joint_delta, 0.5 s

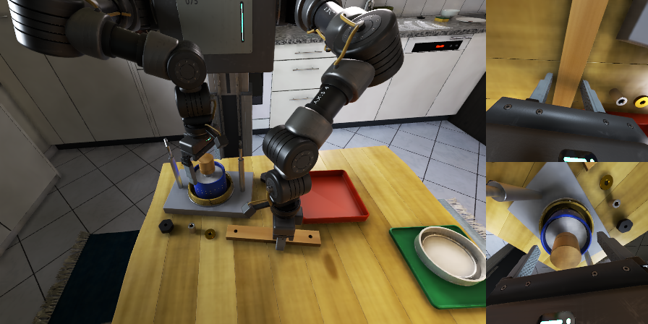R joints 95 2 -111 107 -68 0 133, 410 -29 896, 0 0 -100, 87 -49 0, 110. L joints 86 13 -127 74 -53 7 60, 560 177 782, 0 0 -100, -100 7 0, 54. Torso joints 751. Base. Camera 871 103 1324, -75 -4 -66, -3 100 -3

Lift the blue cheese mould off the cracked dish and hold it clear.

R472492470477525473484500 L499500500501500498501501 B500500500
